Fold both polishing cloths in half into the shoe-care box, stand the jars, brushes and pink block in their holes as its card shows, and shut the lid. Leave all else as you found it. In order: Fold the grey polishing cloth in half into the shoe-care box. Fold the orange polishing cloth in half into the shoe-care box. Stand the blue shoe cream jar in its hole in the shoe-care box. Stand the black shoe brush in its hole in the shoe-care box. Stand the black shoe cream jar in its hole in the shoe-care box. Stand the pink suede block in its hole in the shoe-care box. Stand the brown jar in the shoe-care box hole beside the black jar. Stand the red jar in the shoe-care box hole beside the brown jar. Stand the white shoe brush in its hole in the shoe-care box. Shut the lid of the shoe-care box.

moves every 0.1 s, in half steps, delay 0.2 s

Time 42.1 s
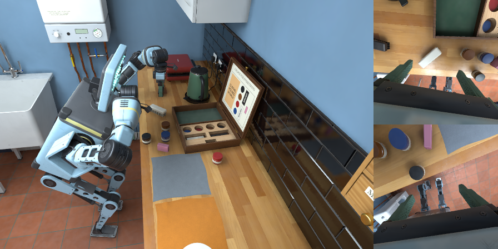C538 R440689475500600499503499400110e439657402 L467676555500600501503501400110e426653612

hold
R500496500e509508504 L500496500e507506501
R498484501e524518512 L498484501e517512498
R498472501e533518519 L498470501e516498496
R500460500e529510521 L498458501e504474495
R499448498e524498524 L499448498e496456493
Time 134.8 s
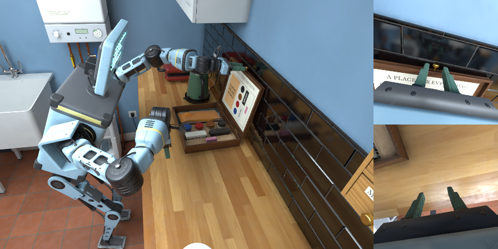C538 R482695443508600501520500402057e456648370 L579626535598511516516500401033e460628567

hold
hold
L500500500500500500483
hold
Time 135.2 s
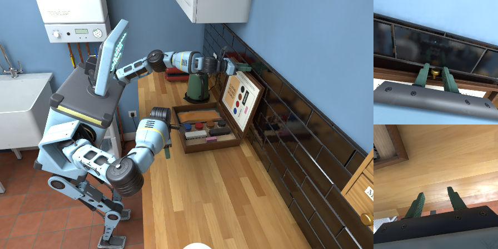C538 R483695443508600501520500402057e456648370 L586626536598510516516500401033e463631561

L500502500
hold
hold
L500502500498500501495
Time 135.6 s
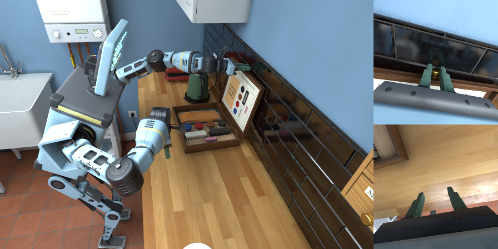C538 R483695443508600501520500402057e456648370 L586626536598510516516500401019e463631561

hold
hold
L484500495499500503500
L464496492499500507500
L441496486498500510500
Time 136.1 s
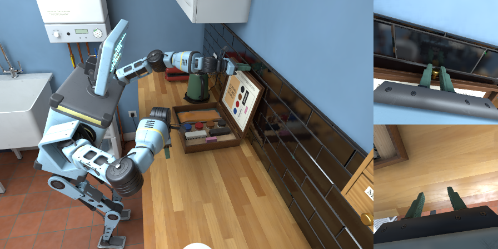C538 R483695443508600501520500402057e456648370 L586626536598510516516500401019e463631561

L422496480499500512500
L407502476498500513500
L397508475497500515500e454458546
L394516474498500517500e462472544
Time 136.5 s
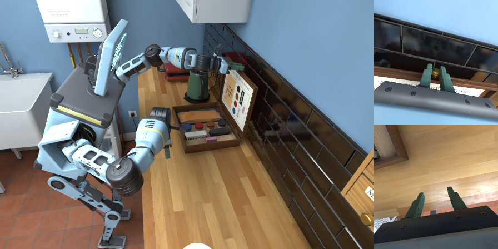C538 R483695443508600501520500402057e456648370 L574625533597516516516500401019e457625569

L394524474498500517500e477502548
L397530475497502515500e487514545
L399536474497502515500e492516536
L401544475497500515500e494516528
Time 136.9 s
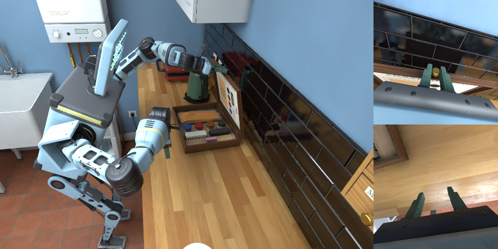C538 R483695443508600502520500402057e456648370 L551628528595527516517500401020e450620579

L404550476497500515500e495512521
L407556476498500517500e494504514
L412562478498500517500e494500510
L415568479497500515500
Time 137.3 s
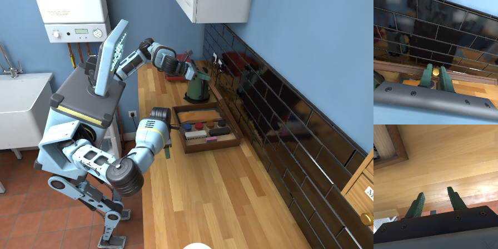C538 R483695443508600501520500402057e456648370 L530638523591538515516500401020e448624585

L419574479497500515500
L425580481497500515500
L430586482498502514500
L437590483499502516500
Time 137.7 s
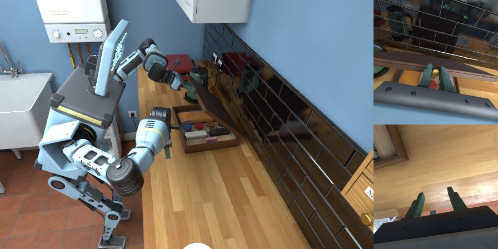C538 R483695443508600501520500402057e456648370 L512653519586548514517500401020e448625587

L443594485498500517500e521520484
L450598486498500517500e523522484
L455600487497500515500e522520482
L463596490498500514500
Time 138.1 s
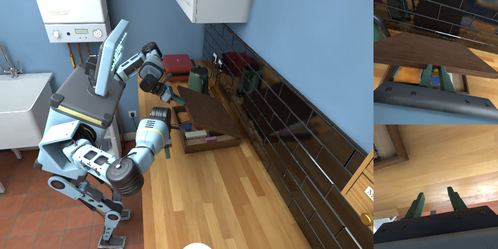C538 R483695443508600501520500402057e456648370 L499673516580558513516500401020e452629585

L471586492498500514500
L479572495498500513500
L487558496498502510500
L489546497499502507500
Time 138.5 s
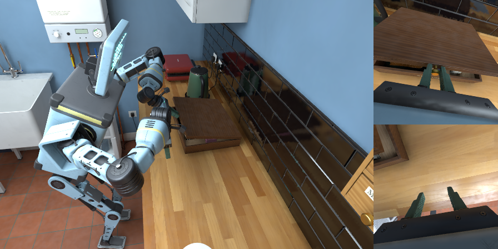C538 R483695443508600501520500402057e456648370 L492693514574566513517500401020e457636582

L492534497499500507500
L494526497
L495518498500500504500
L495514498
